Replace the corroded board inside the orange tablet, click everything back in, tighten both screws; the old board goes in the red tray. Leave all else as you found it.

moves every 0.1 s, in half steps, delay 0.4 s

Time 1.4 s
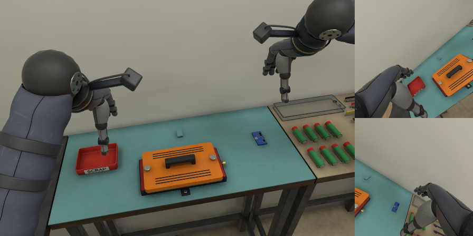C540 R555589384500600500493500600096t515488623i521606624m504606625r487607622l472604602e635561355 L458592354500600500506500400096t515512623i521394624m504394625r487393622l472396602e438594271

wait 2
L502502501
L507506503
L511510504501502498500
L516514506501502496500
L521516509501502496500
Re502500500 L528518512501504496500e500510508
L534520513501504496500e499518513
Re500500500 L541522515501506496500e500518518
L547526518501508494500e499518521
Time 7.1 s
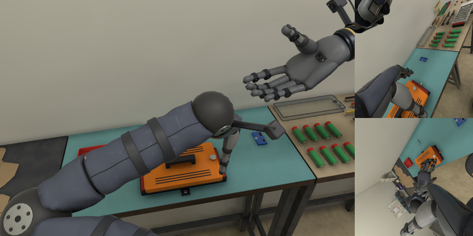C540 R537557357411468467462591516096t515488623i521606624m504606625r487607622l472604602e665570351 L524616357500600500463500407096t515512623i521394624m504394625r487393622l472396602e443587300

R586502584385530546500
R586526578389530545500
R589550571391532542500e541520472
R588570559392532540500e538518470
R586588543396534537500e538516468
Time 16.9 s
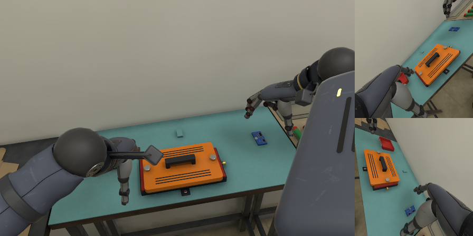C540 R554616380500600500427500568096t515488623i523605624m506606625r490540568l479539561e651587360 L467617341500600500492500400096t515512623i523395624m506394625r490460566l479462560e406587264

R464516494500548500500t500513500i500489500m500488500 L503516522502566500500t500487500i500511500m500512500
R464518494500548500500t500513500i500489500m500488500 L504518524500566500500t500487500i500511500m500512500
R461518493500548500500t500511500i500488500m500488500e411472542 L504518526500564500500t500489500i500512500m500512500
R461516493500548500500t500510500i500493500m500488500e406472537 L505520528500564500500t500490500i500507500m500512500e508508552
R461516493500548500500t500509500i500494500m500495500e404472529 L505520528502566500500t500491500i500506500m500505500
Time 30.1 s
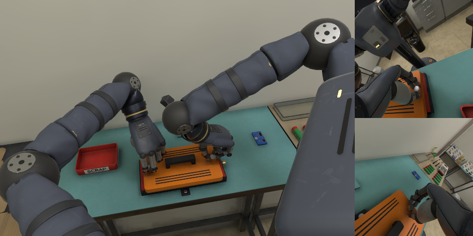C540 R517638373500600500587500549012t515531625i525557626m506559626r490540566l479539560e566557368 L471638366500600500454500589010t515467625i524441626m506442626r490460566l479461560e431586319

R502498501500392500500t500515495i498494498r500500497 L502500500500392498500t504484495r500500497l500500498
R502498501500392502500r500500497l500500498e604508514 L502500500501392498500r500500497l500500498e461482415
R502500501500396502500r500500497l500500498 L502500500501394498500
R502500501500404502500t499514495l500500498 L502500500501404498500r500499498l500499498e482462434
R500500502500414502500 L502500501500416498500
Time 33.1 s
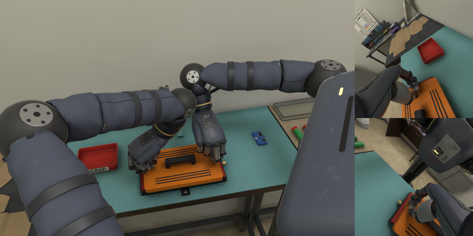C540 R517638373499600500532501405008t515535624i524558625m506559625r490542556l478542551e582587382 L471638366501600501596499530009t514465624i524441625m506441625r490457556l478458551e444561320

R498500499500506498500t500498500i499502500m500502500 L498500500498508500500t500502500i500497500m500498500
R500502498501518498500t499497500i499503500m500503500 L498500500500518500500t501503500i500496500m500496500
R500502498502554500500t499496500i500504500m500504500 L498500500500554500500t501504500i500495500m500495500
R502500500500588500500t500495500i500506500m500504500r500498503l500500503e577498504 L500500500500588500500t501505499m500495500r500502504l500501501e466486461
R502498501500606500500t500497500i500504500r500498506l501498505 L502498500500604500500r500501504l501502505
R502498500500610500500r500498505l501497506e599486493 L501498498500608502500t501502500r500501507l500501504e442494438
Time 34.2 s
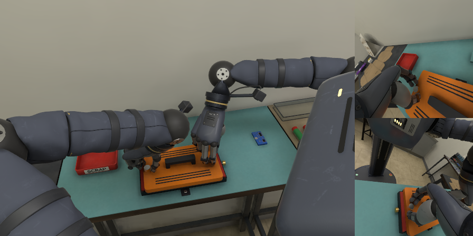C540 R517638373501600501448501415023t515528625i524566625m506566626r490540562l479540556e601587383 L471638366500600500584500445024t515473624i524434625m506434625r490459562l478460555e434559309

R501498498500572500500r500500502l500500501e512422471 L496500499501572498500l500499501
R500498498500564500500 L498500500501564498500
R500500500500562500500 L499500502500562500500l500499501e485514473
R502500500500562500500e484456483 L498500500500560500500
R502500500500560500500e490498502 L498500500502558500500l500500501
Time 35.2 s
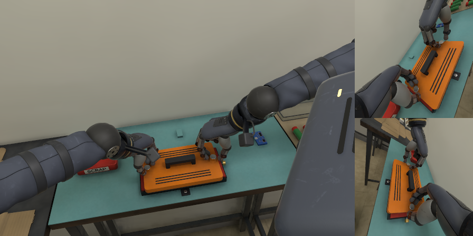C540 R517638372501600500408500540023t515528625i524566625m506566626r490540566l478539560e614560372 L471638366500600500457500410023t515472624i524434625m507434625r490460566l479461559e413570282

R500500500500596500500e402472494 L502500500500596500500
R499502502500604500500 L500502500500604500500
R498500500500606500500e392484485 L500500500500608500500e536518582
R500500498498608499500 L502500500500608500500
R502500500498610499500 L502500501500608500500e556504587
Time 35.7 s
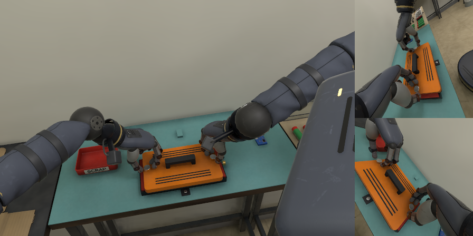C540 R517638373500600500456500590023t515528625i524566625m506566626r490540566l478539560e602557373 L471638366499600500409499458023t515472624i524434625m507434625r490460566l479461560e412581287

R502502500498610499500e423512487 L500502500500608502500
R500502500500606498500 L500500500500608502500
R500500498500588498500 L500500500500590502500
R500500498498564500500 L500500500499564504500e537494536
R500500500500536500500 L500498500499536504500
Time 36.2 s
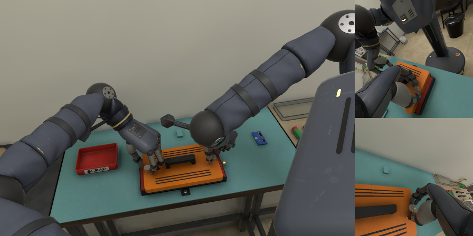C540 R517638373499600500550501586023t515528625i523566625m506566626r490540566l478539560e576555370 L471638366501600500415501552023t515472624i524434625m507434625r490460566l479461560e421587308

hold
hold
R500500498 L500502500
R500500500498500500500
hold
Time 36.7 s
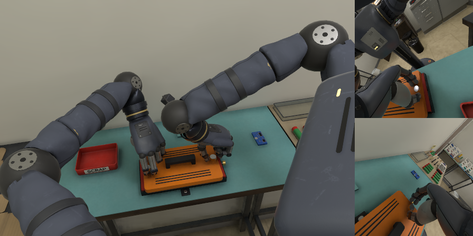C540 R517638373500600501590500543023t515528625i523566625m506566626r490540566l478539560e566559369 L471638366500600500460500592023t515472624i524434625m507434625r490460566l479461560e432586320

Rt500506500i500496500m500495500 Lt500496500i500505500m500505500
R500500498500498500500
Rt500506500i500495500m500494500 L500500500502498500500t500496500i500505500m500505500
R500500500500496500500t500501500i500495500m500494500 Lt500496500i500505500m500505500
R502500500500496500500i500495500m500494499 L500498500500496500500t500496500i500505500m500505500
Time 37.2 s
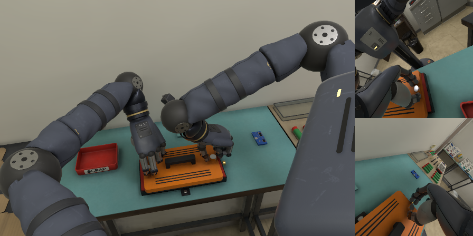C540 R517638373500600500590500543023t515528625i524566625m506566626r490540566l478539560e566559369 L471638366500600500460500592023t515472624i524434625m507434625r490460566l479461560e432586320

R502500500500494500500i500495500m500500499 L500500500500492500500t500501500i499500500m500502500
R500500500500476500500t500505499i500499500m500498499 L498500500500474500500t500495499i499503499m499502499r500500499
R498500500500438500500t500511497i499498499m500496498r500501499l501500499e522482499 L498500500500438500500t501490497i498506498m499504498r500500497l500500498e468500469
R500500500500406500500t501514496i499496498m500494498r500500497l501500497 L500500500500408500500t502486495i499508497m499506497l501500497
R500500500502394500500m500493498 L500500498500394498500r500500497e443496431
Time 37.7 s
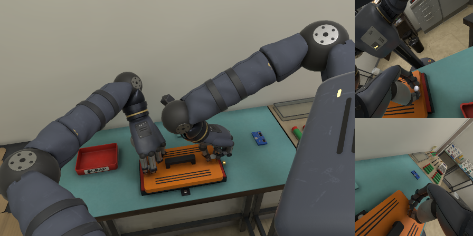C540 R517638373500600500589500545012t515531625i524558626m506558626r490540566l478539560e566559369 L471638366500600500458500591012t515468625i525441626m507441626r490460566l479461560e432586320

R500500500500392502500t500514496i499495498m499493497r500500497l501500497 L500500500500392498500t502487496i498509497m500507497r500500497l501499497
R500498500500394502500t500515495i499495498m499492497r500500497l501500498e585492511 L500498500500392500500r500500497
R500500500500394500500t500516495r500500497l500500498 L502498500500392500500r500500497l500500498
R502500500500392500500r500500497l500500498e606512512 L500500500501392498500t503486496r500500497l500500498e461480415
R502500500500396502500i499494498l500500498 L500500500501396498500
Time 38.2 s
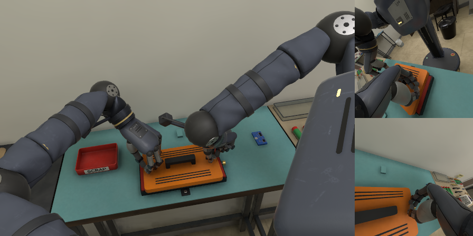C540 R517638373500600500539500592009t516533625i524558625m507558626r490540563l479539557e574555370 L471639366500600500409500542009t514466624i524442625m506442625r490460563l479461557e423586310

R502498500500408502500t499515495r500501497l500501498 L502498500502406500500r500499497l500499498e488456441
R500500502500418500500 L502500501502416500500
R500500502500424500500e560514494 L500500500500424498500e508444473
R500500500500428500500m500492496r499501499l500501498e543500490 L500500500500428498500i499507498r499499499l500499499
R500500500500432502500 L502500500500432500500e507472496
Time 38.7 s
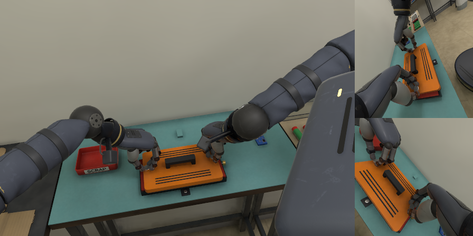C540 R517638373500600500453501588009t516534625i524558625m506558626r490540559l479540554e600557373 L471638366500600500410499457009t514466624i524442625m506442625r491460559l479460553e412582289

R500500502500434502500 L502500500500432500500e499506506
R499500502500434502500r500502499e526550514 L500500502500432498500t505486495r500498499e496526517
R499498502500434500500 L500500502500434500500
R500500502500434500500 L500500502500432500500
R500500502500426500500 L500500502498426500500
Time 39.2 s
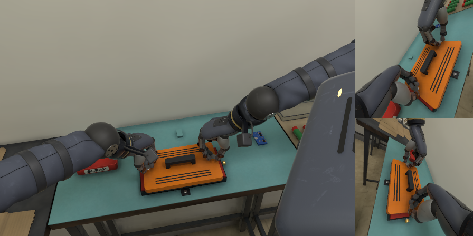C540 R517638373500600500405500532009t516534625i524558625m506558626r490541557l478541551e614561372 L471638366500600500464500407009t513466624i524443626m506442625r490458556l478459551e414570282

R500500502500420500500 L500500502498420500500
R500500502500412500500 L502500501498410500500
R500500502500402500500e438548525 L500500502498400500500e562474586
R499500502500392500500t498515495 L500500502498394500500
R498500500500390498500e403524517 L500500502498392500500e571486584
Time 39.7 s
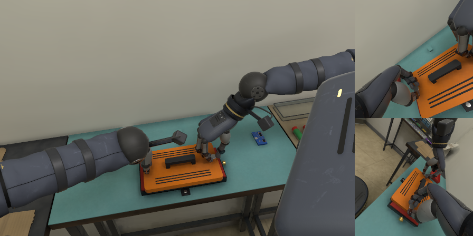C540 R517638373501600500405501469009t516534625i524557625m506558625r490543556l478541551e617576377 L471638366501600500527500404009t514466624i524442626m506442625r490457556l478459551e416571289

R498500500500390498500 L500500502498390500500
R498500500501390498500e398506504 L500500502498390500500e571490563
R498500500501404498500 L502500501496404501500e566476546
R500500500501428498500 L502500501498428500500e554472528
R500500500500454498500 L500500502498454500500
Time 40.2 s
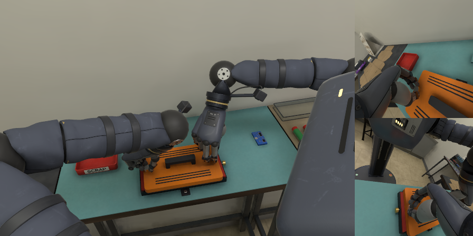C540 R517638373499600500467500406009t516534625i524558625m506558626r490543556l478541551e601588383 L471638366501600501593499464009t514467624i524443626m506442625r490457556l478459551e430565309

hold
R500500500501494498500 L500500502498494499500
Rt497512496i499495498m500493497 Lt506485496i498507497
Rt497510497i499496499m500494498
Rt498505498i499498499m500497499 Lt503492498i499504499m500503499
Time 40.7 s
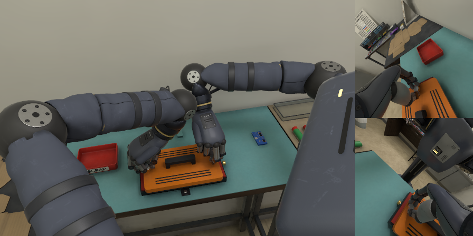C540 R517638373499600500531500405009t516534625i524558625m506558626r490543556l478541551e582588383 L471638366500600501596500529009t514466624i524443626m506442625r490457556l478459551e444561320

R498500500500502500500t501500500i500500501m500499500 Lt500500499i501500500m500500501
R498500500500504500500t501499500i500502500m500501500 L500500502500504498500t500502500i500499500m500498500
R500500500500508500500t500498500i500503500m500503500 L500500502500508498500t500503500i500497500m500497500
R500502500500532500500t500497499i500504499m500504499 L500500500498532500500t500503500i500496500m500496499
R500502500500570500500t500495500i500506500m500506500r500499502l500499501e559498505 L502500500498570500500t501505500i500493500m500494500r500501502l500501502e477486473
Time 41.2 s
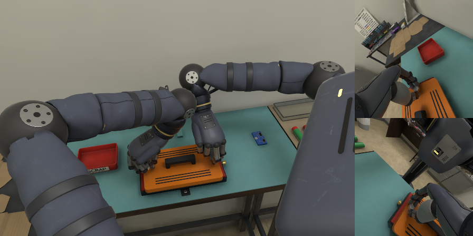C540 R517638373500600500532500405010t515533625i524558625m506559626r490543556l478541551e582588383 L471638366500600501596500529010t514467624i524442626m506442625r490457556l478459551e444561320

R502500500500598500500t500496500m500505500r500497503l501498505 L501500498500598500500t501503500m500495500r500504504l500501504
R502496500500606500500t499498500r500498506l500499504e598490497 L501500498500606500500t501501500r500501505l500501503e445490443
R500498500499608502500r500499504l500499503 L501500498500608500500r500501503l501501505
R498498500500608502500l500500503e595476484 L500500500500608500500r500499504e431510424
R500500500500606502500r500500502 L500500498500604500500l501501504
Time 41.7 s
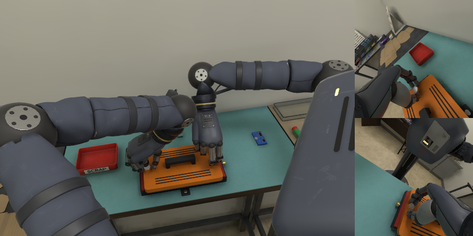C540 R517638373500600501497501400021t516528624i524564625m506564626r490542557l478541551e588589383 L471638366501600500600499494021t514472624i524436626m506436625r490458557l478459552e441560317

R500498498499600502500m500499499r500500502l500501503e566448474 L500498498502598500500r500500503l500500502e435526419
R501498498499592502500r500500502l501500502e544428471 L500498498502590500500
R501498498500578502500r500500502 L498500500502578500500r500500502
R500498498500568502500r500500502 L498502500500568498500r500501501
R500500500498564500500r500500502l500499501e492426473 L498500500500564498500r500501501
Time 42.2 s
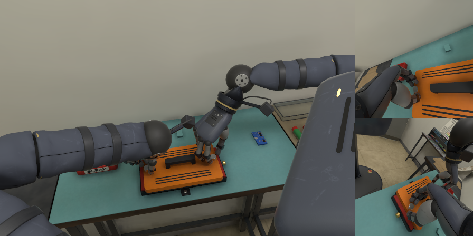C540 R517638373501600501415501447023t515528624i524566625m506566626r490540563l478540557e611584381 L471638366500600499550499414023t514472624i524434626m506434625r490459563l479461559e425561299

R500500500498562500500e482432476 L498500500500562498500
R500500498500562500500e483466488 L498500500500562500500
R500500498500562500500 L499500502502560500500
R500500502500566500500 L500498502502564500500e480554494
R500498502500572500500 L500500500500570500500e479580507
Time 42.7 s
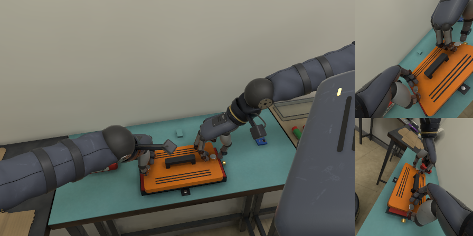C540 R517638373500600500401500512023t515527624i524566625m506565625r490540566l479539559e617565374 L471638366500600500484500401023t514472624i524434626m506434625r490460566l478461559e415568285

R498498500500576500500 L498502499500576500500e486584520
R498500500500584500500 L498502500500584500500e496586534
R498500500500596498500 L500500500500596500500
R498500500500606498500 L500502500500606500500
R500502500500608498500e390484487 L500498502502608500500
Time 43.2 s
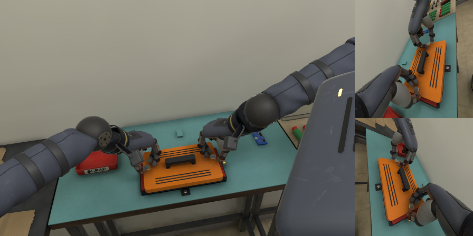C540 R517638373500600500425500567023t515527624i524566625m506565625r490540566l478539560e610558372 L471638366500600500431500427023t514472624i524434626m506434625r490460566l478461559e411579283

R502502500500608500500 L500500502500608500500
R501500498500610500500e408502485 L502500500500608502500e554500588
R501500498498610499500 L502500500500610502500e559488583
R500502498498608499500 L500500502500610502500
R500502498498596499500 L500498502501596504500e556478561
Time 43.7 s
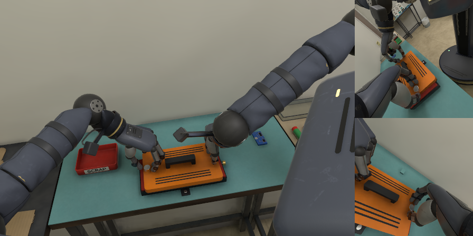C540 R517638373499600500506500600023t515527624i524566625m506565625r490540566l478539560e586553371 L471638366501600500400501509023t514472624i524434626m506434625r490460566l478461559e415593298

R500502498498572499500 L500500502501572504500e542462539
R500498498500544500500 L500498500501544504500e528462524
R501498498500518500500 L500498498
R500500500 L498498500500504502500
L498500500
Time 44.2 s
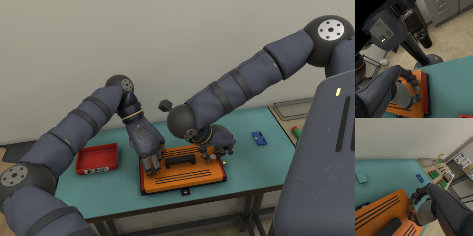C540 R517638373500600500584500554023t515527624i524566625m506565625r490540566l478539560e567556368 L471638366501600500448500585023t514472624i524434626m506434625r490460566l478461559e429592317

hold
hold
Rt500504500i500495500m500497500 Lt501497501i500505500m500504500
R500500498500498500500t500505500m500496500 L500500500500498500500t501496501i500506500m500505500
Ri500494500m500496500 L500500500500496500500t501496500i499506500m500505500
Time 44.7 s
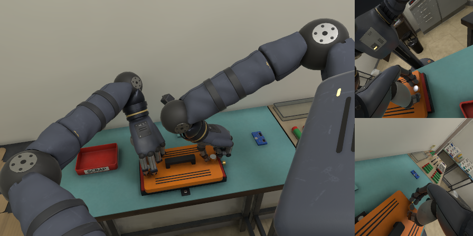C540 R517638373500600500590500543023t515527624i524566625m506565625r490540566l478539560e565558368 L471638366500600500460500592023t514472624i524434626m506434625r490460566l478461559e432587320

R500500500500496500500t500504500i500494500m500496500 L500500500500496500500t500494500i499506500m500505500
R502500500500494500500t500504500i500494500m500496500 L502500500500494500500t500495500i500506500m500505500
R502500500500484500500t500499500i500494499m500496500 L500500500500484500500t500500499i500501500m500506500
R500500500500450500500t500503499i499497499m500499500e518484498 L500502500500450500500t500495498i499504498m500502499
R500500500500414500500t500510497i498496498m500498499r500500498l501501498 L500502500500414500500t501489496i498507497m500503497r500500498l501500498
R500500498500396500500t501516495i498495498m500497498r500500497 L500500500500396500500t502484495i498509497m500505496r500500497e443500431
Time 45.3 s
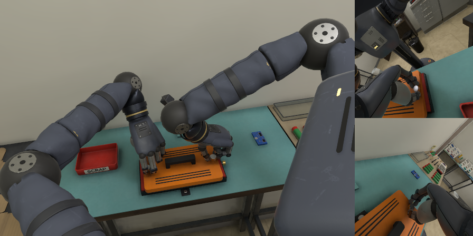C540 R517638373500600500590500544013t515532624i524559626m506561625r490540566l478539560e565558368 L471638366500600500458500591013t515468625i524440626m506440626r490460566l478461559e432587320

R500498498500392500500t501516495i499494497m500496497r500500497l501500497 L500498500500392498500r500500497l501500497
R502498500500392502500i499492497m500494497r500500497l501500497e583488511 L500498500500392500500t503486496r500500497e445490414
R502498501500394502500r500500497 L500498500502392500500r500500497l500500498
R502498500500394500500t500514496r500500497l500500498e604508512 L500498500502392500500r500500497l500500498e459480413
R500498500500394500500r500500497l500500498 L500500500501394498500
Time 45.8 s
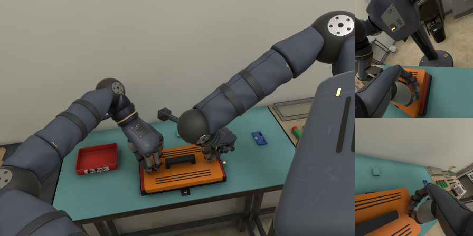C540 R517638373500600500561500579010t515533624i524557626m506559625r490540565l479539559e572554369 L471639366500600500423500564010t514467624i524442626m506442625r490460565l479461558e424588311

R500498502500404502500e600524507 L502498501501404498500r500499497l500499498e483464436
R500498502500414502500r500501497l500501498 L502498501500414498500
R500498502500422502500e570520500 L500500502500422500500l500499498e503450470
R500500502499428502500e550506492 L500500502500428500500t504486495r499499498l500499498
R502500501500432500500r499501499l500501499 L502498500500432500500
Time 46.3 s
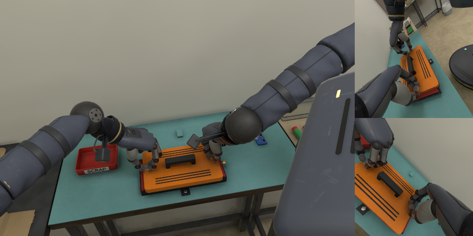C540 R517638372501600500458501591009t515534624i525557625m506559625r490540560l479539554e597555372 L471638366499600500408499461009t514466624i524442626m507441625r490460560l479461554e412584289

R500498502500434500500 L502500500500432500500e505488503
R499498502500434502500e528540512 L500500502500434500500r500498499l500499499e499516513
R500498502500436502500r500501499l500501499e528568524 L500500502500434500500e497530523
R500498502500436502500 L500500502500434500500e504526534
R500500502500430500500 L500500502499430502500
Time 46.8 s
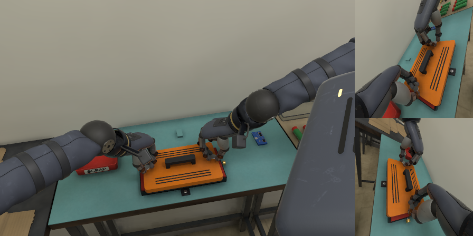C540 R517638372501600500409501541008t515534624i525556625m506559625r490541557l479541552e613559372 L471638366500600500455500411009t514466624i524442626m507442625r490459557l478459551e412572282

R500500502500422500500 L500500502499424502500
R499500502500416500500 L500500502498416500500
R499500502500406500500e446550525 L500500502498404500500e551478585
R499500502500396498500 L500500502498396500500e569466591
R499500502500392498500 L500500502499392502500
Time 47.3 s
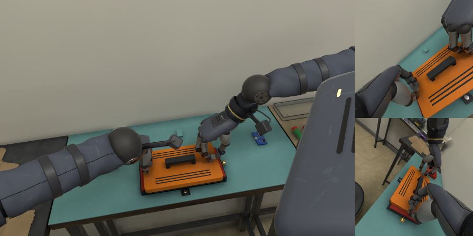C540 R517638372500600501402501482009t515534624i524556625m506559625r490542556l478542551e618574376 L471638366501600500515500401009t515466624i524442626m507442625r490457556l478458551e413577288

R498500500500390500500e402520513 L500500502499390502500e572480579
R498500500500390498500 L500500502496390501500e579464565
R498500500500396498500 L500500502496396501500t505485496m499505498e579450549
R498500500501418498500 L500500502498418500500e566460534
R498500500501444498500 L500498502498444500500e546470520
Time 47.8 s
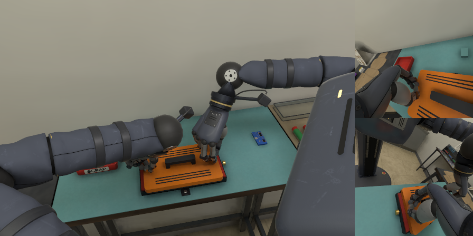C540 R517638373500600501450501413009t516534624i525557625m506559625r490542556l478542551e603587383 L471638366501600501585500448009t514466624i524442626m507442625r490457556l478458551e427571308

R500500500501470498500 L500500500498470500500
hold
hold
Rt499513495i498494498r500501500 Lt505486495
Rt500506498i499497499m500497499 Lt503493498i499504498m500502499
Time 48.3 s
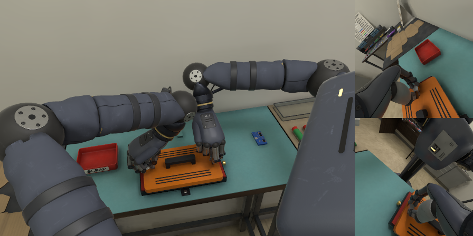C540 R517638373499600500528500404008t516534624i525557625m506559625r490542556l478542551e583588383 L471638366500600501597499525009t514466624i524442626m506442625r490457556l478458551e443561320

R498500500500502500500t500499500i501500500m500501500r500499500 L500500502498502499500t500501500i500499500m500499500
R498500500500506500500t500498500i500502500m500502500r500499500 L500500502498506499500t500501500i500498500m500498500
R500500500500516500500t500497500i500503500m500503500 L500500500498516500500t500503500i500497500m500497500
R500500500500550500500t500496500i500504500m500503500 L500500500500552500500t500503500i500496500m500496500e485488481
R500500500500586500500t500496500i500507500m500505500r500499502l500499502 L500500500500586500500t501505500i500493500m500495500r500502502l500502502
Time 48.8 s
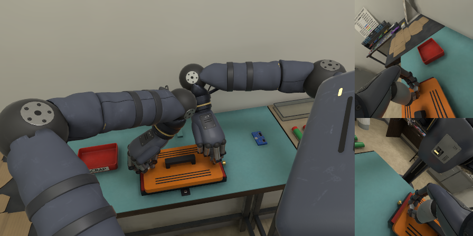C540 R517638373500600501532501405009t515534624i525557625m506560625r490543556l478542551e582588382 L471638366500600501596500529010t514467624i524442626m506442625r490457556l478458551e444560320

R502498500500604500500i500507500m500503500r500499503l500499503e593494501 L501498498500604500500t501503500i500495500r500501504l500501503
R501498498498608500500i499504500r500499507l501498506 L501498498500608500500r500503505l501502506e442494438
R500498498498608500500i499501500r500499506l500499504 L500500498500608500500r500501506l501501503
R500498500500608502500i499499500l500500503e590470481 L500500498500606500500r500500504e430516422
R500500500500606502500r500500502l500500502 L500500498502602500500m501500500r500499503l500500502
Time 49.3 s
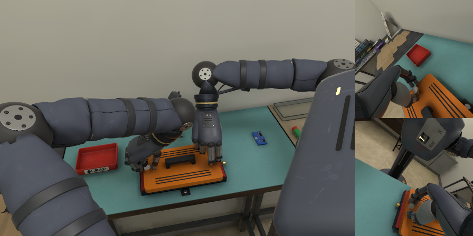C540 R517638373500600501487501401021t516529624i525564626m506565625r490541557l478541552e590588383 L471639366501600500599500484021t514472624i524435626m506436625r490458557l478459552e441559316

R500498498500600502500r500500502e557436470 L500498498502598500500r500500502e437530418
R501498498499586502500r500500502e534422469 L498500499500586500500r500500502
R502498500500572502500l501500501 L498500500502574500500l500500502
R500500500500566502500 L499500502501566498500r500500501
R500500498500564500500t499500500l500499501 L498502500500562498500
